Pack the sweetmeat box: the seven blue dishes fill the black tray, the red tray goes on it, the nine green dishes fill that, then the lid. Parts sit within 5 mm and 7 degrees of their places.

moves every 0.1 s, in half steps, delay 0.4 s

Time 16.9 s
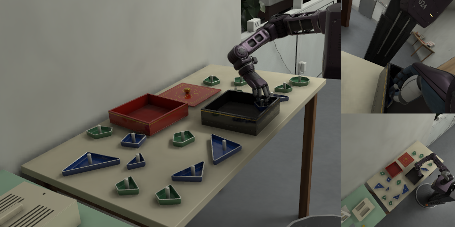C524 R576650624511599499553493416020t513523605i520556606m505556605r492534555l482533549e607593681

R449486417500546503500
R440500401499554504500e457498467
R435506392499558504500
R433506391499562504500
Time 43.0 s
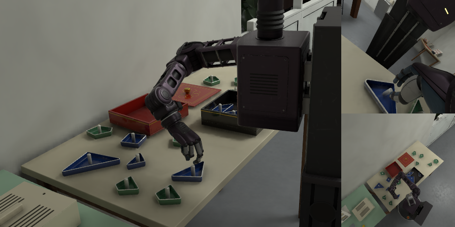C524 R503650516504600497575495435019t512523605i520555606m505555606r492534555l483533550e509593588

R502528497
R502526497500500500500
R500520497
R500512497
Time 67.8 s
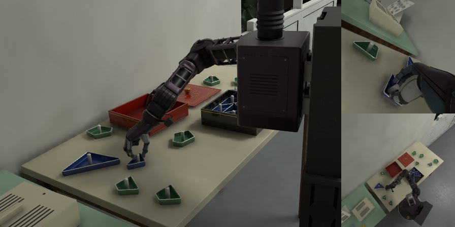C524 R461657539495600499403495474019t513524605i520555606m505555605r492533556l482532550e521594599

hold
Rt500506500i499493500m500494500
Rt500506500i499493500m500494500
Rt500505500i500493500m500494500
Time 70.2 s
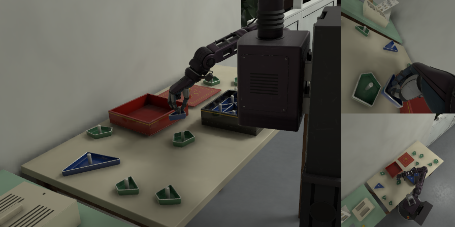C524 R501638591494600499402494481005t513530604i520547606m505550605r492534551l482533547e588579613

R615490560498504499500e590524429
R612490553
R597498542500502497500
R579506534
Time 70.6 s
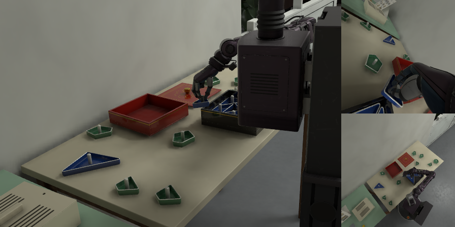C524 R524635607494600500401494484005t513530604i520547606m505550605r492534551l482533547e613583601

R549512520501502498500
R525512510501502498500
R508508503
hold
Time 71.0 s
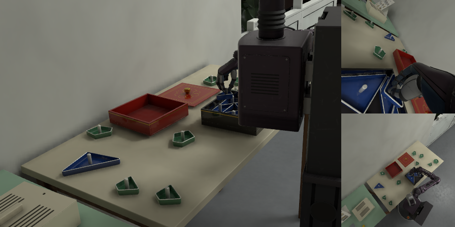C524 R545635617494600499401494486005t513530604i520547606m505550605r492534551l482533547e626586588

hold
hold
hold
hold
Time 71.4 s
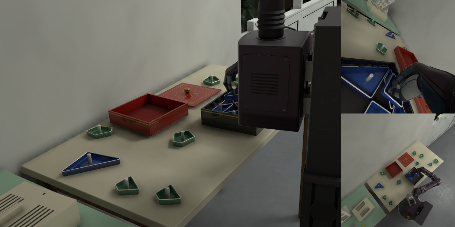C524 R548637618494600500401494487005t513530604i520547606m505550605r492534551l482533547e627586586

R496498499
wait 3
R497502498504494501500
R497508498507488500500
R497518498504490501500
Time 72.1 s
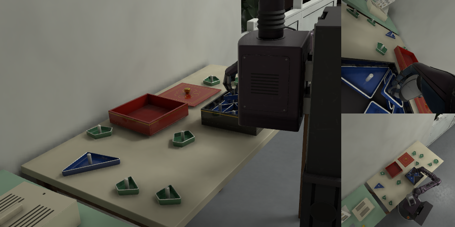C524 R548636618495600500401495487005t513530604i520547606m505550605r492534551l482533547e627586587

R498530499
R500536497e497514500
R498536499
R498532499
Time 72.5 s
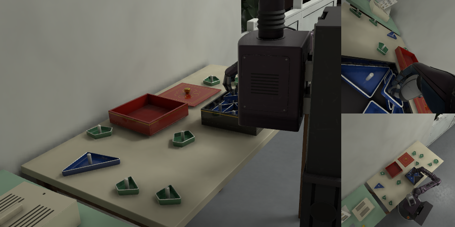C524 R548638618494600502402495482005t513530604i520547606m505550605r492534551l482533547e627587587

R498530499503500500500
R498526499
R498522499
R497516498500500500500
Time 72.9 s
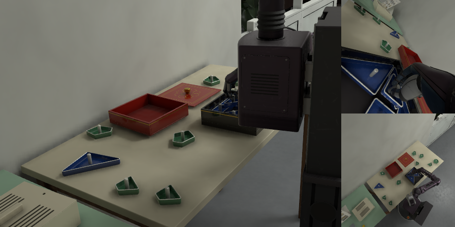C524 R548645618494600502402494481005t513530604i520547606m505550605r492534551l482533547e626589588

R497512498
R498508499t499504499
hold
R498502499
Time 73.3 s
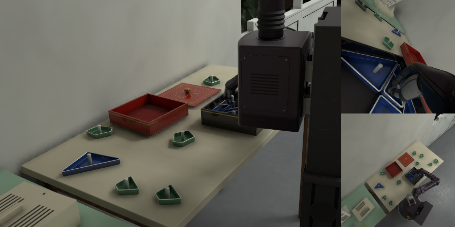C524 R548651618494600503402495481005t513530604i520547606m505550605r492534551l482533547e625590588

hold
hold
Rt500503499m500498499
Rt500501500i500499500m500499500
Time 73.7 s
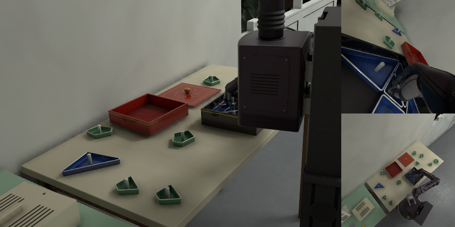C524 R548653618494600503402495481005t513530604i520547605m505550605r492534551l482533547e625590589

Rt500499500i500501500m500501500
Rt500497500i500503500m500503500
Rt500495500i500506500m500505500
Rt500494500i500508500m500506500r500500502l500500501
Rt500496500i500505500m500503500r500499502
Rr500499502l500499502
R498498499r500500502l500500501
R498488499l500500501
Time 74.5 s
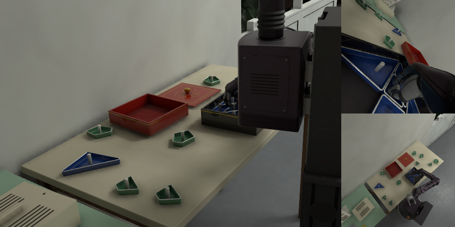C524 R548653618494600503402495481014t513526605i520552606m505553605r492534551l482533547e625590589

R497476498l500500501
R492460494r499500501
R483450490l500500501
R460454477500502500500r500500501e492488511
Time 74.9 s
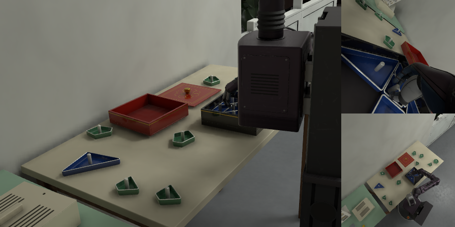C524 R548652618494600503402495481019t513523605i520555606m505556605r492534554l482533549e625590588

R435466464498504499500e479490527
R410484451498506499500e460486545
R393496441500506500500e436482562
R386502433499506502500e416480570
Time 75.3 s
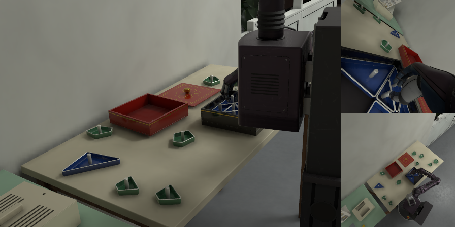C524 R544643616494600503402495481019t513523605i520555606m505556605r491534555l482533550e625587589

R381504430499508502500e396480573
R382506431499508502500
R381506430499508502500
R382504431499508502500
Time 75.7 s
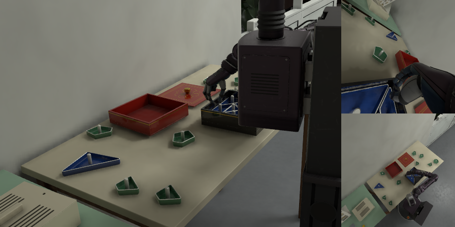C524 R523641604495600503401495486019t513523605i520555606m505556605r492534556l482533550e612583602

R381504430499506502500
R381506432500506500500e339484513
R381506432500508500500e339492495
R381504432499508502500e350500479
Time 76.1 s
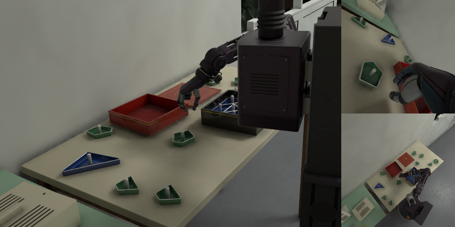C524 R498642590495600502400495492019t513523605i520555606m505556605r492534556l482533550e583578615

R384506432499508502500e361506467
R384506435500508500500
R382504431500508500500
R384504432499508502500
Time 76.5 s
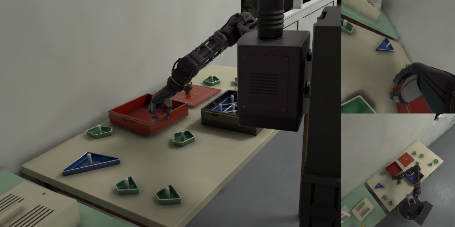C524 R473643575495600501400495496019t513523605i520555606m505556605r492534556l482533550e549577614

R384506435500508503500e394514422
R384506435500508503500e400512414
R390508437502508501500e413518408
R408514447500508500500e431522414
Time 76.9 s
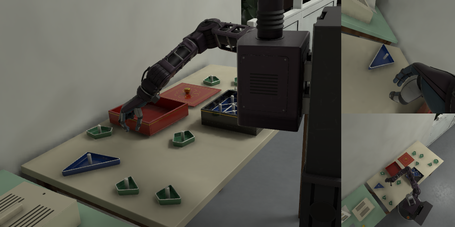C524 R449645561496600500400496502019t513523605i520555606m505556605r492534556l482533550e522579602

R429516459499506502500
R457520477
R480518490
R492512497
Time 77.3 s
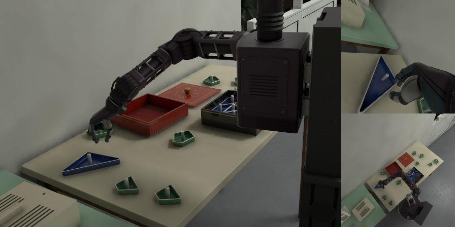C524 R426647547496600500400496507019t513523605i520555606m505556605r492534556l482533550e503582583

R497502500
hold
hold
hold
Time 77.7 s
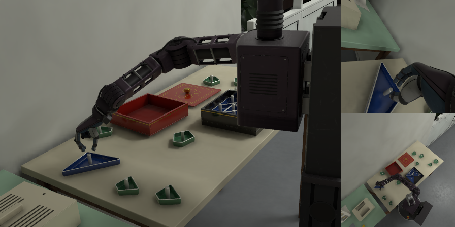C524 R420651544495600500400495508019t513523605i520555606m505556605r492534556l482533550e500586576

hold
R504500498
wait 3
R501510498
R501524498503502500500
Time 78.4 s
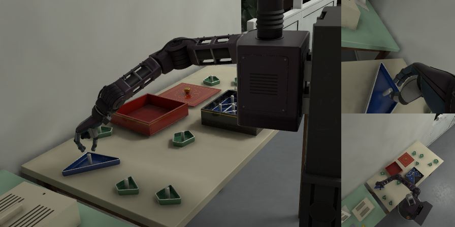C524 R420651544495600500400495508019t513523605i520555606m505556605r492534556l482533550e500586576

R502528497
R501524498
R501518498
R501512498
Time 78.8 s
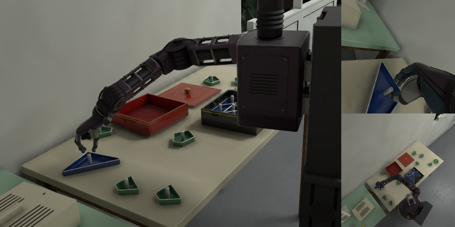C524 R420653544495600501400495509019t513523605i520555606m505556605r492534556l482533550e500587576

hold
hold
hold
Rt500505500i500494500m500495500
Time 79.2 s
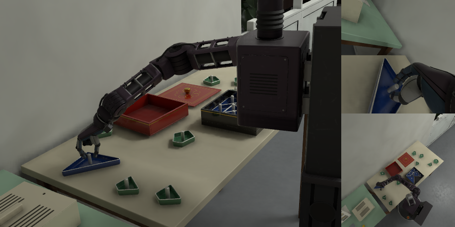C524 R420657544495600501401495509019t513523605i520555606m505556605r492534556l482533550e499590575

hold
Rt500505500i500494500m500495500
Rt500505500i500493500m500495500
Rt500505500i500499500m500495500
Rt500503500i499500499m500499500
Rt500505498i499495498m500498498r500500499
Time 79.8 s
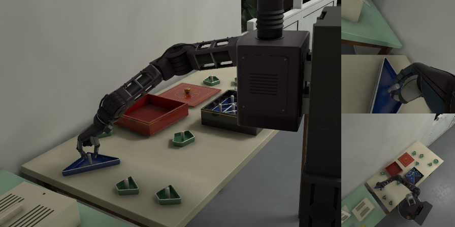C524 R420658544495600501401495509011t513527605i520551606m505551605r492534556l482533550e500590575

Rt500506497i499493498m500497498r500500497l501500498
R501494498
R501482498i499496499
R506466502r500500498l500500498
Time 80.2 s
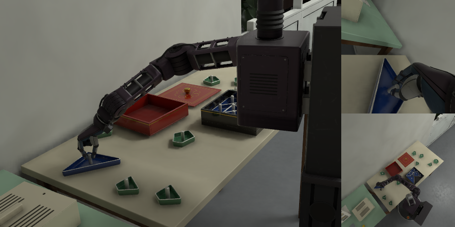C524 R420657544495600501401495509007t513530605i520549606m506549606r492534556l482533550e499590575

R514452508500498500500t501507498r500500498e509464526
R533448523500494500500i499496499r500500498l500500498e522454545
R555452539500488500500t501508498m499497499r500500498l500501498
R575462556500482500500t501509497i499495498
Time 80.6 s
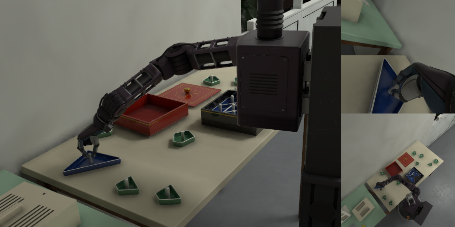C524 R420655544495600501401495509006t512529604i521547606m506548605r492534553l483533548e500588576

R594472567500478500500r500501498
R605478573498478499500m500496498l500501499
R611480572500478497500t501508498
R613482569501480498500
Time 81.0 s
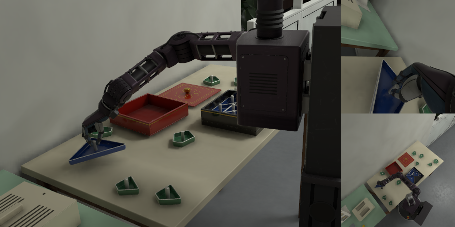C524 R428645551495600501400495503005t513530604i521547606m505548605r492534550l482534545e509580590

R614482564500480500500r499501499l500500499
R615484562498480499500
R619486560500480497500e630472534
R618488555500482497500
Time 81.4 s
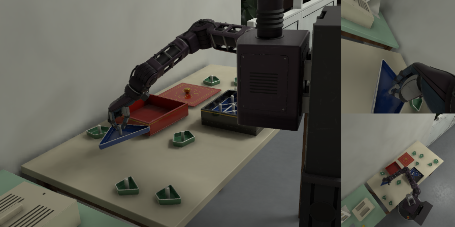C524 R450641567494600500401494487004t513530604i521546605m505548605r492535549l482535544e531576608

R620488552500484497500
R620490549500484497500
R622490545501484498500
R625490542500484500500
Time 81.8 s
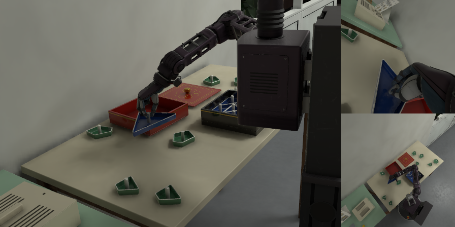C524 R475638580494600499404494474004t513530604i521546605m505548605r491536548l482535543e559572616

R624490539498486499500
R627490536500486497500
R626490533500486497500
R628492530500488497500
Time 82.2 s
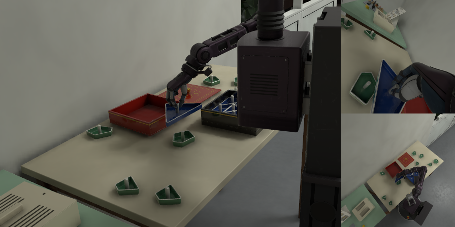C524 R500636591494600499407494463004t513530604i521546605m505548605r491536548l482535543e591579612

R626492526500490497500
R629492523500490497500e576504421
R628492520500490497500t502509497m500497499e567472427
R618496518500492497500e553450440
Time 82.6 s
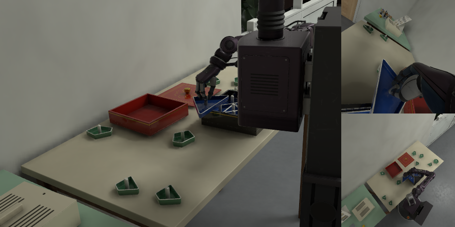C524 R527634599494600498411494455004t512530604i521546605m505548605r491536548l482535543e616589597

R596504514500494497500e536446457
R569510510e524454470
R540512506501498498500e512472484
R516510502e503484495
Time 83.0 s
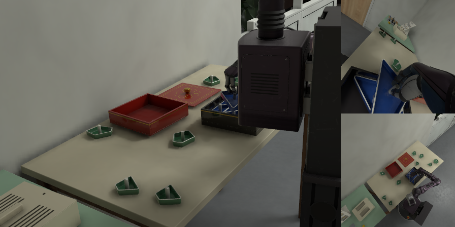C524 R554632604495600497414494449004t513530604i521546605m505548605r491536548l482535543e631586582

R503504500e499492502
hold
hold
hold
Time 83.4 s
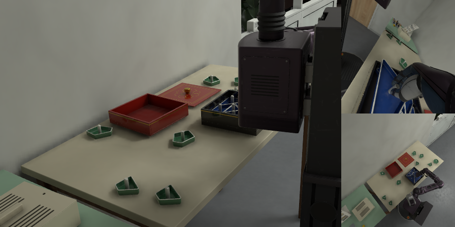C524 R567634606495600498415494447004t513530604i521547605m505548605r491536548l482535543e634579577

hold
hold
R496498499
hold
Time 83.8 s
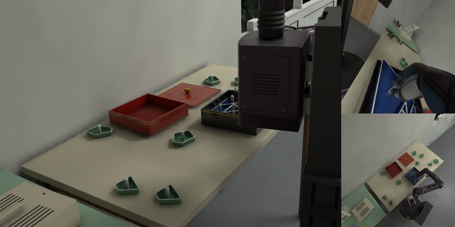C524 R567635606495600498416495447004t513530604i521547605m505548605r491536548l482535543e634579577

hold
hold
R496504499495502497500
R496508499490504493500e489486522
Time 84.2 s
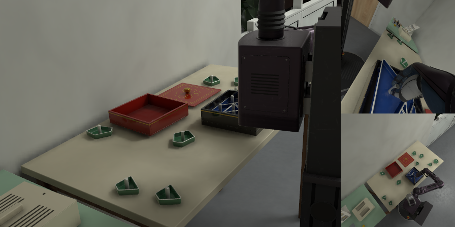C524 R567635606495600498416495447004t513530604i521547605m505548605r491536548l482535543e634579577

R497510500487504491500e485480524
R497512500489504492500e483482524
R496520499493502495500
R497530500
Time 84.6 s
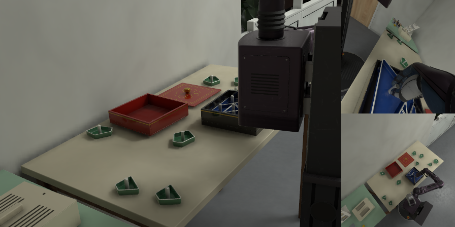C524 R567635606497600495415495448004t513530604i521547605m505548605r491536548l482535543e633578579

R498536499
R500538497
R497532498
R497528498
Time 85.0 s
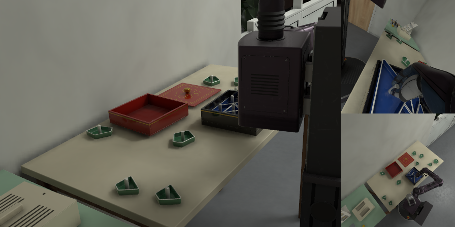C524 R567639606501599489414495450004t513530604i521547605m505548605r491536548l482535543e630576583

R498524499
R498522499
R498518499
R498512499
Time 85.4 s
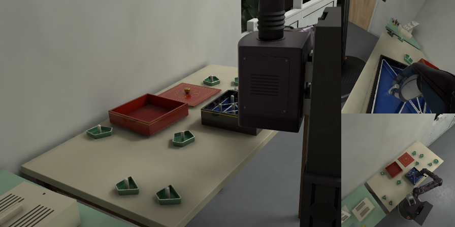C524 R567647606501599488414495450004t513530604i521547605m505548605r491536548l482535543e629578585

R498506499
R497504498
hold
hold
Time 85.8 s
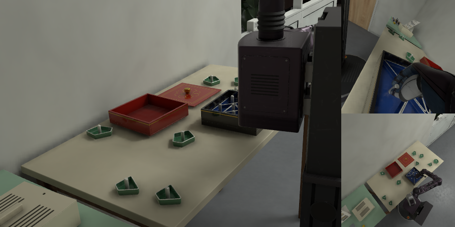C524 R567652606501599489414495450004t513530604i521547605m505548605r491536548l482535543e628579586

hold
R498500499t501504499i499498499m500498499
Rt500499500i500499500m500499500
Rt500498500i500502500m500502500
Rt500496500i500504500m500504500
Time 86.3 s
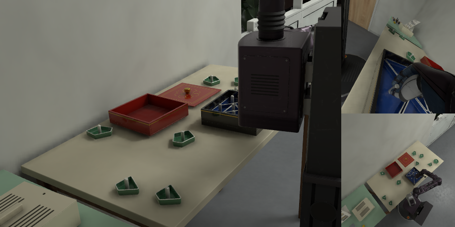C524 R567653606501599489414495450006t513529604i521547606m505549605r491536548l482535543e628579586

Rt500494500i501509500m500507500r500500501l500500501
Rt500496500i499508500m500506500l500499503
Ri499504500m500503500r500498505
Rr500499505l501498503
R498492499r500500503l501499503
R498480499r500500502l501499502
R498464499r500500502
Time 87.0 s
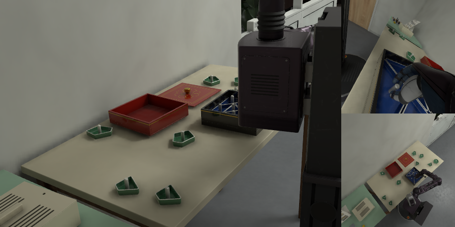C524 R567653606501599489414495450019t513524604i521555606m505556605r491535549l481534545e628579586

R497448498l500500501
R497444498
R498454499l500500501
R497472500
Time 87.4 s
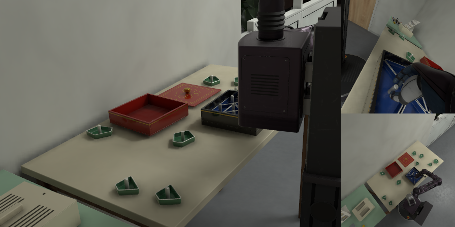C524 R567650606501599489414495450019t513524604i520555606m505556605r491534554l482532548e629578585

hold
hold
hold
Rt500499500i500501500
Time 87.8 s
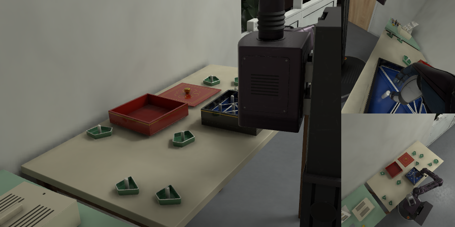C524 R567639606501599489414496450019t513524604i520555606m505556605r491534555l482532550e631575583

Rt500492502i500510502m500505502r500500503l501500501
Rt499480502i499520502m500516502r500501522l501497510
Rt500472499i498528499m499523501r498522543l499509532
Rt500475497i498523497m498523500r497548542l495535539
Rm498519498r497549523l493553524
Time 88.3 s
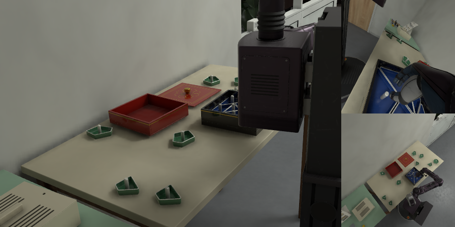C524 R567639606501599489414495450020t513523605i520556606m505556605r491534555l482532550e631575583

Rt500492498i499505498r501529505l495543505
Rr501514498l499524494
Rr501508498l500509496
R488498499500502500500t500516501i500489500m500489500r500492499l501490504
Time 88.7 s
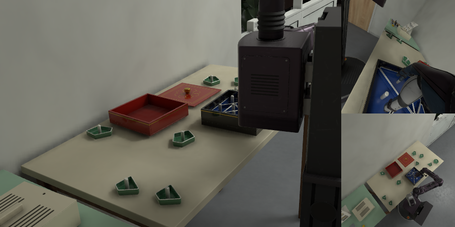C524 R567639606501599489414495450077t512494604i518586605m504581607r489566603l479552589e631575583

R472498497499508502500
R445500498499520504500t500514500i500491499m500489499r500489500
R415500498500534510500t500511500i500491500m500489500r500489500l500493501
R391498498501544513500t500506500i500490500m500488500r500489500l500495500
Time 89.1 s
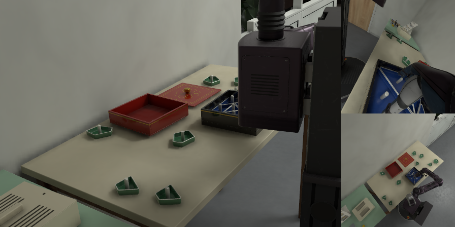C524 R567639606501599489414495450080t512490603i518586605m503589605r490588602l477585587e630575583

R375498499501552516500t500506500i500495500m500490500r500495500l500496500
R382498500502548514500i500496500m500495500r500496500l500496500
R411498498502536511500t500503500m500500499
R434498497503526510500t500507499i500495499m500499499e464484533
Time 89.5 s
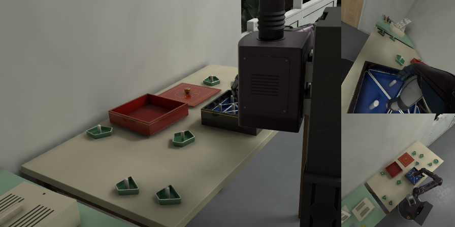C524 R553639606494599489406491466050t513509605i518571606m503573605r490571602l477571592e627575588

R444500497504524508500t500501500i500499500m500499500e464488530
R442500495503522507500e464500530
R437500492501522508500
R432498496503526510500
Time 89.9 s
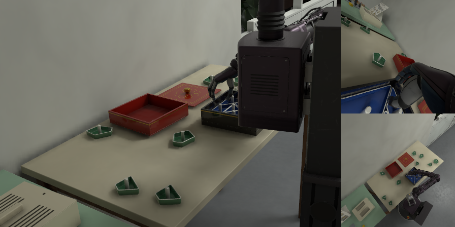C524 R531639606484598493401483496039t513514604i518565606m503566605r490566603l477567592e618572597

R428498498504530508500t500499500
R427498499505530506500
R411500498507536507500
R390500500510546510500
